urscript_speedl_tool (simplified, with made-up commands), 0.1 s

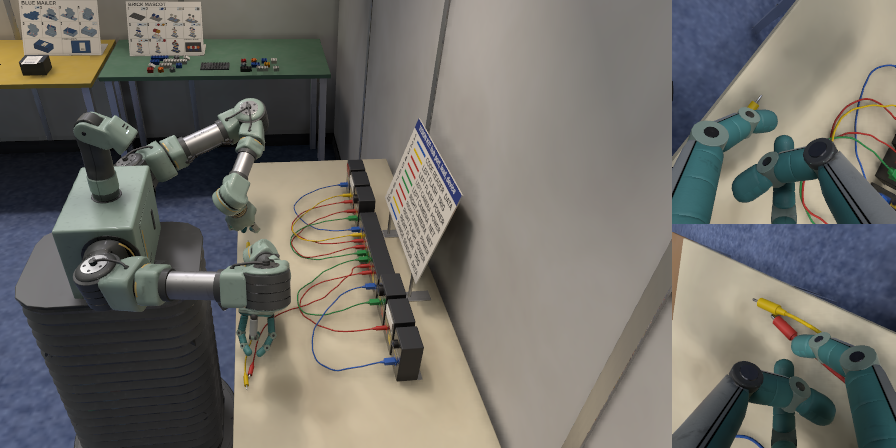R -164 1085 894, -4 75 -66, 5 66 75, 23, tips 0 28 103, 13 8 146, -13 8 147. L -235 1034 1347, 8 82 57, 11 -58 81, 23, tips 0 -29 102, 14 -7 146, -13 -8 147. Base. Camera 1127, 2 60 80, 100 -4 0

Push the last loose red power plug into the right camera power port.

right: speedl(in_tool([-0.008, 0.005, 0.037, 0.00, 0.00, 0.00]), a=5)
right: rq_move(213)
right: set_thumb([0.000, 0.000, 0.000])
right: set_index([0.000, 0.000, 0.000])
right: set_middle([0.000, 0.000, 0.000])
left: speedl(in_tool([0.000, 0.000, 0.000, 0.00, 0.00, 0.00]), a=5)
left: rq_move(212)
left: set_thumb([0.000, 0.000, 0.000])
left: set_index([0.000, 0.000, 0.000])
left: set_middle([0.000, 0.000, 0.000])
set_base([0.000, 0.000, 0.00])
